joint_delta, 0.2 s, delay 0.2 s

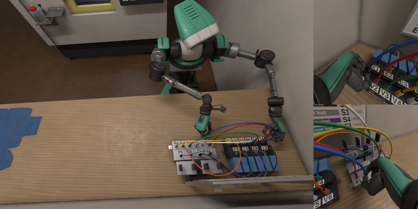R joints 126 11 -106 74 -114 70 -53, 706 30 121, 41 40 -82, 70 -71 0, 0, tips 18 37 107, 19 53 108, 6 45 62, -10 43 56, -22 41 51. L joints 116 64 -101 80 71 -40 88, 734 387 94, 51 -49 -71, -69 -72 0, 12, tips 17 -28 106, 17 -66 108, 6 -43 74, -10 -41 66, -21 -39 59. Torso joints 156. Base. Camera 930 -238 1003, -45 -3 -89, 3 100 -5

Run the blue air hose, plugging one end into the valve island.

R487493495445507498470500t500511494i502489493m500500500r500499500l501500500 L521531520631466430536499t500499500i500500500m499500500r500500500l500500500 B500500500
